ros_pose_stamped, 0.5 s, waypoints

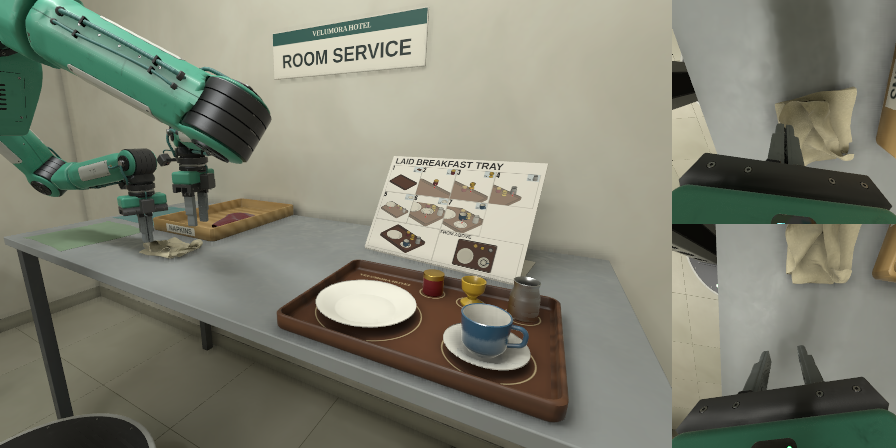R 372 -268 127, -1 0 -100, 94 34 -1, 39. L 357 -64 50, -1 0 -100, 97 -25 -1, 2. Base. Camera -182 -993 335, 83 49 -25, 51 -86 0
right_pose: {position: {x: 0.3720, y: -0.2684, z: 0.1265}, orientation: {x: -0.574, y: -0.819, z: 0.002, w: 0.002}}
right_gripper: {position: 0.0394}
left_pose: {position: {x: 0.3568, y: -0.0638, z: 0.0500}, orientation: {x: -0.792, y: -0.610, z: 0.002, w: 0.002}}
left_gripper: {position: 0.0017}
base: {forward: 0.0000, left: 0.0000, turn_left: 0.000}

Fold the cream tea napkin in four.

right_pose: {position: {x: 0.3717, y: -0.2684, z: 0.1266}, orientation: {x: -0.572, y: -0.820, z: 0.003, w: 0.000}}
left_pose: {position: {x: 0.3756, y: -0.0759, z: 0.0700}, orientation: {x: -0.791, y: -0.610, z: 0.025, w: 0.032}}
left_gripper: {position: 0.0054}
base: {forward: 0.0000, left: -0.0001, turn_left: 0.000}
